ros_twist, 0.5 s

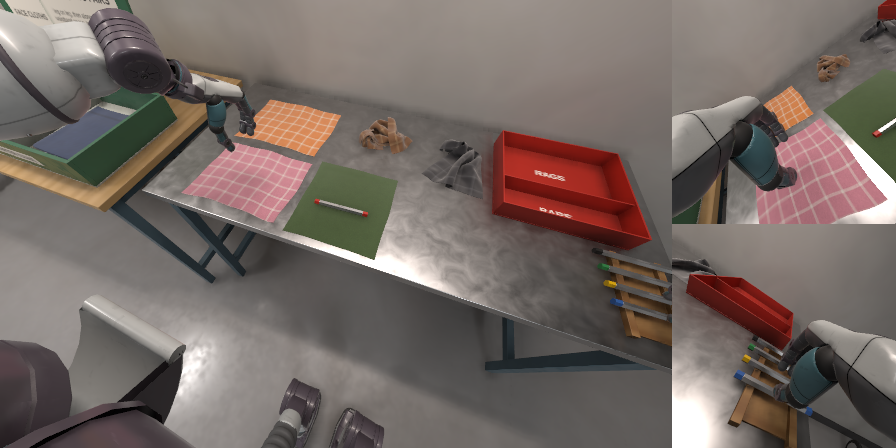R 600 -576 73, 29 2 -96, 96 5 29, 25, tips 22 35 153, 30 80 154, 6 80 154. L 567 467 193, -1 0 -100, -100 0 1, 50, tips 21 -23 153, 30 -93 155, 6 -93 154. Base. Head 24 57. Camera 197 28 585, 49 22 -84, 41 -91 0

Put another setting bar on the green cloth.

right_twist: {linear: {x: -0.001, y: -0.018, z: -0.030}, angular: {x: 0.00, y: 0.00, z: 0.00}}
right_gripper: {position: 0.024}
right_thumb: {thumb_x: 0.000, thumb_y: 0.000, thumb_z: 0.000}
right_index: {index_x: 0.000, index_y: 0.000, index_z: 0.000}
right_middle: {middle_x: 0.000, middle_y: 0.000, middle_z: 0.000}
left_twist: {linear: {x: 0.000, y: 0.000, z: 0.000}, angular: {x: 0.00, y: 0.00, z: 0.00}}
left_gripper: {position: 0.050}
left_thumb: {thumb_x: 0.000, thumb_y: 0.000, thumb_z: 0.000}
left_index: {index_x: 0.000, index_y: 0.000, index_z: 0.000}
left_middle: {middle_x: 0.000, middle_y: 0.000, middle_z: 0.000}
cmd_vel: {linear: {x: 0.000, y: 0.000}, angular: {z: 0.000}}
head: {pan: 0.00, tilt: 0.00}
